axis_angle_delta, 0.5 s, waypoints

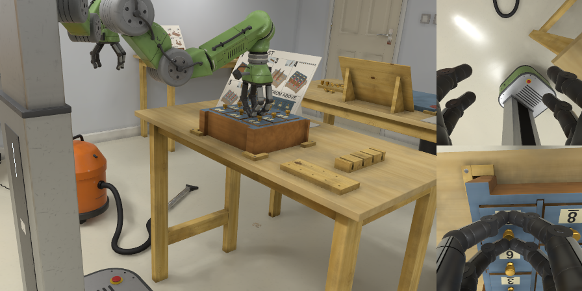R 473 -220 123, 3 -1 -100, 0 100 0, 0, tips 18 -7 146, 18 5 146, -18 7 146, -18 -7 146. L 323 514 175, 1 0 -100, 64 -77 0, 83, tips 18 49 146, 18 -50 146, -18 -49 147, -18 50 147. Base. Camera -399 -1126 435, 59 74 -32, 79 -62 4

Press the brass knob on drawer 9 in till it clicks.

right position: 0.0 -0.1 0.9; rotation: 0.08 1.00 -0.01 1.3; gripper: 1.1; thumb: 0.0 -0.9 0.0; index: 0.0 1.0 0.0; middle: 0.0 0.9 0.1; ring: 0.0 -0.9 0.1
left position: 0.3 -0.1 0.0; rotation: 0.24 0.97 0.03 0.2; gripper: 8.4; thumb: 0.0 0.1 0.0; index: 0.0 0.0 0.0; middle: 0.0 -0.1 -0.1; ring: 0.0 0.1 0.0
base: 0.0 0.0 0.0
